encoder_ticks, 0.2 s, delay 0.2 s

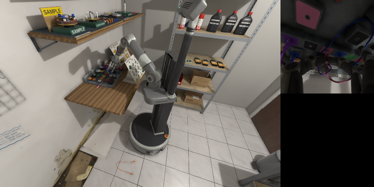R joints 52 49 -22 82 46 61 152, 467 -601 931, 54 -5 -84, 7 100 -1, 4, tips 0 -16 159, 30 94 176, 0 11 161, -30 94 176. Torso joints 754. Base. Camera 379 812 1689, -18 -72 -67, -98 20 5
2639,2603,1795,2977,2569,2742,3779,4,0,-16,159,30,94,176,0,11,161,-30,94,176,754,0,0,2048

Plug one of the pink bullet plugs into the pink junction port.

2641,2607,1796,2975,2572,2741,3777,0,0,-5,153,30,94,177,0,-6,151,-30,94,176,754,0,0,2048
